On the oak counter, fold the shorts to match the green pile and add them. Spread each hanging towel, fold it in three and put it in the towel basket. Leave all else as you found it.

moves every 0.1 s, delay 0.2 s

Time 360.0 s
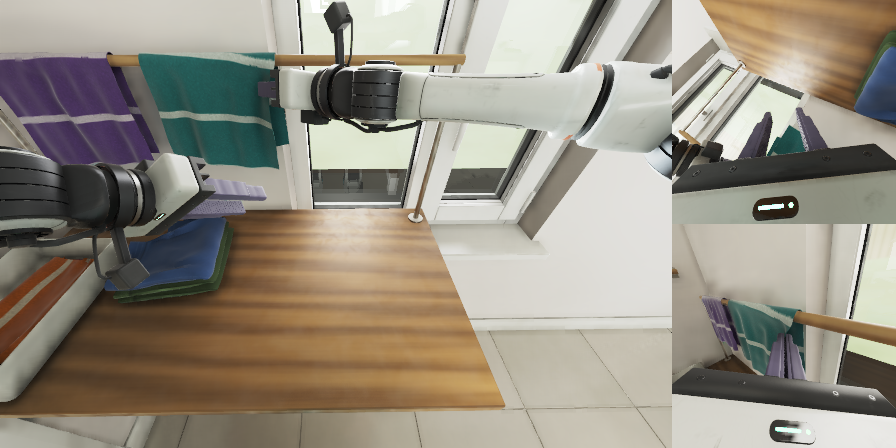C542 R466534381430515570571524566002e579519297 L464569341542556571419559502044e372520253 E500542

hold
R501500501
hold
hold
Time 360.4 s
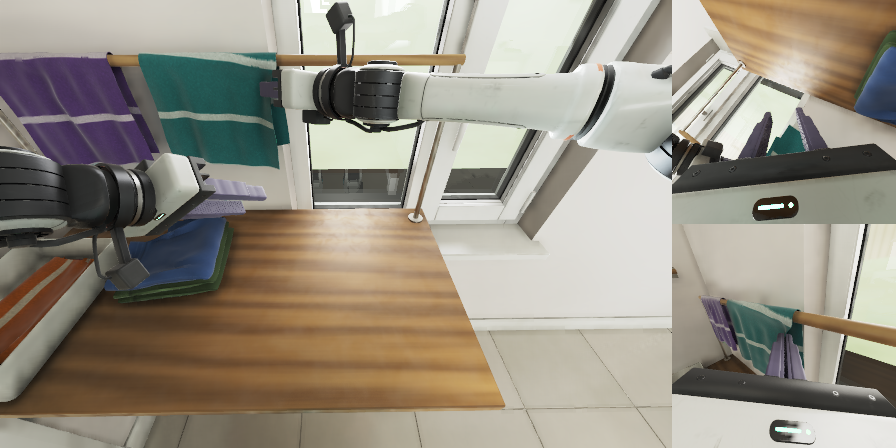C542 R467534382430515570571524566002e579519297 L464569341542556571419559502044e372521253 E500542

R500500500
hold
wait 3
R502500500 L500500500500501500500
R504500500 L500500501501501500500
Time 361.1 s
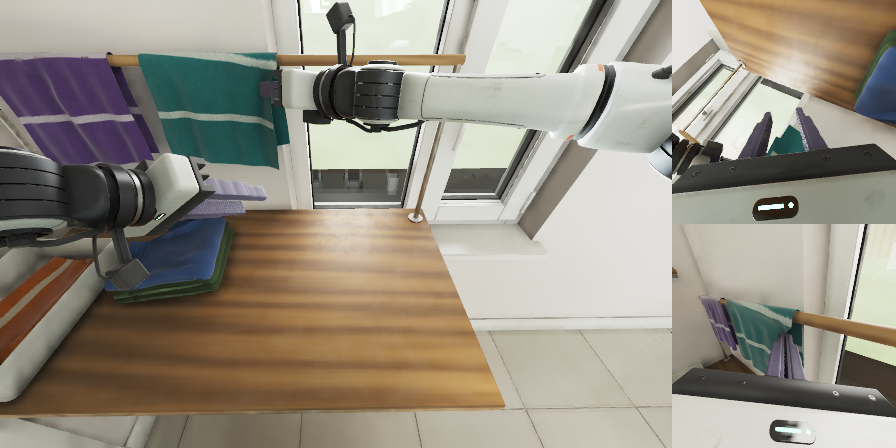C542 R467534382430515570571524566002e579519297 L464569341542556571419559502044e372520253 E500542

R507500500 L500499503502501500500
R510500500e510503498 L500499503502502500500
R513500499e513506498 L500499504503503500500
R516500499e514504497 L500500505504503500500
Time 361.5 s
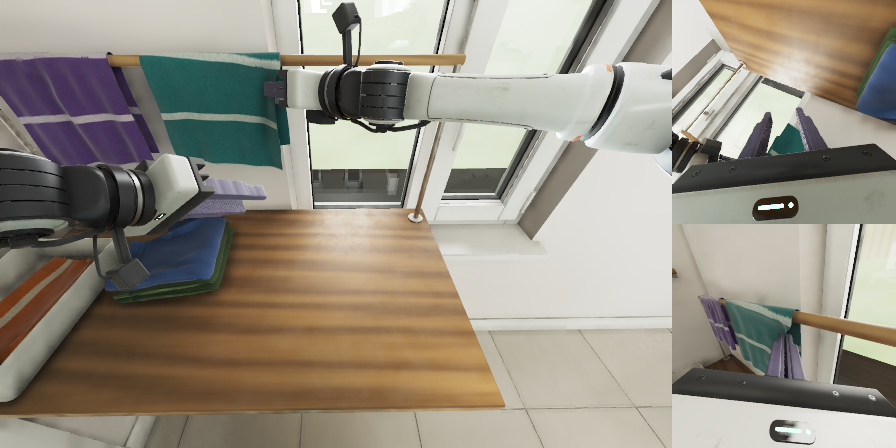C542 R471534382430515570571524566002e582520297 L464569342545554572419559506044e371521253 E500542

R517500500 L499500506504503501500
R518500500 L499499506504503501500
R518500500 L500499506505503500500
R518500499 L500499506505503500500
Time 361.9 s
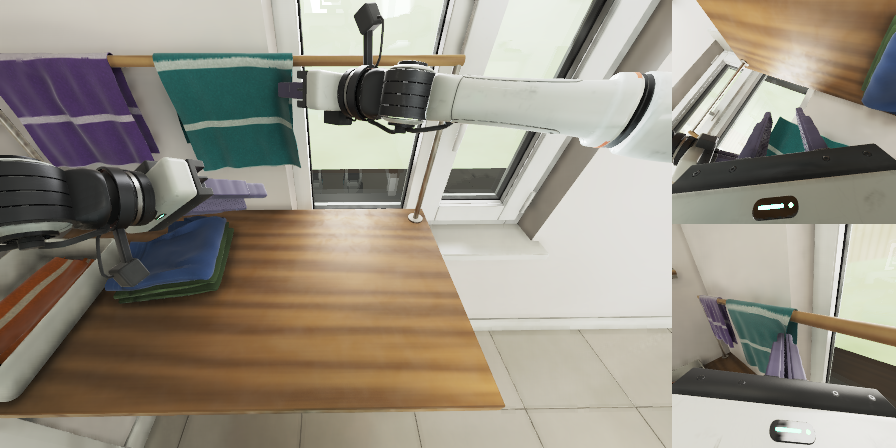C542 R479534382430515570571524566002e589521295 L464568344548549573419557514044e371523253 E500542

R519500500 L500499507504503500500
R520500500 L500498508505504500500
R522500500 L501498508505504501500
R524500500 L501499509505504501500
